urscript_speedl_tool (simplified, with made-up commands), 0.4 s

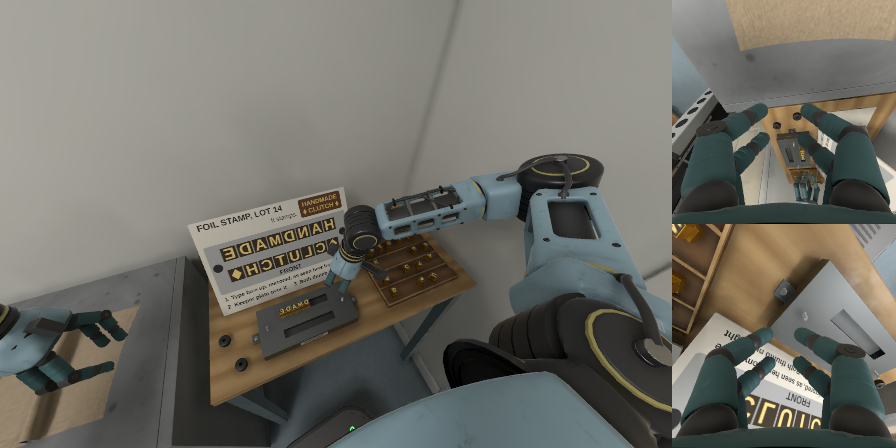R 12 525 316, -17 98 8, -46 -1 -89, 21, tips 19 -19 131, 19 18 131, -19 18 131, -19 -18 131. L -406 436 116, 29 96 6, -22 0 98, 33, tips 19 25 131, 19 -24 131, -19 -24 131, -19 24 131. Base. Head -28 45. Camera 1454, 0 71 71, 100 0 0

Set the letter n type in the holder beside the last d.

right: speedl(in_tool([0.101, -0.160, -0.020, 0.33, -0.36, 1.28]), a=5)
right: rq_move(207)
right: set_thumb([0.000, 0.000, 0.000])
right: set_index([0.000, 0.000, 0.000])
right: set_middle([0.000, 0.000, 0.000])
right: set_ring([0.000, -0.002, 0.000])
left: speedl(in_tool([-0.001, 0.000, 0.000, 0.00, 0.00, 0.00]), a=5)
left: rq_move(180)
left: set_thumb([0.000, 0.000, 0.000])
left: set_index([0.000, 0.000, 0.000])
left: set_middle([0.000, 0.000, 0.000])
left: set_ring([0.000, 0.000, 0.000])
set_base([0.000, 0.000, 0.000])
set_head([0.00, 0.00])
